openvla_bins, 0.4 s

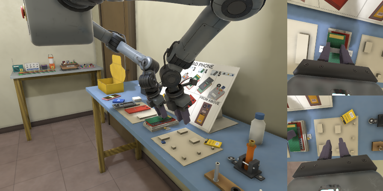R 163 96 790, 33 80 49, 59 23 -78, 26. L 98 98 1017, 38 80 46, 49 25 -84, 33. Base. Camera 1382, -2 -95 -30

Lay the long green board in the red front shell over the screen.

128 128 128 128 128 128 71 136 136 125 128 128 128 72 128 128 128
